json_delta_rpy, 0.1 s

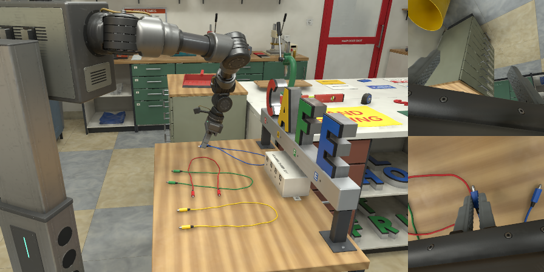R 485 -346 58, -14 32 -94, 91 42 1, 10. L 557 256 276, 44 -12 -89, 26 97 0, 110. Base. Camera -740 -818 637, 86 33 -38, 36 -93 0

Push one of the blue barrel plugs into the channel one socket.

{"right": {"position": {"x": -5.0, "y": -6.4, "z": 2.7}, "rotation": {"roll": 0.1, "pitch": 0.0, "yaw": 7.9}, "grip": 0.00}}
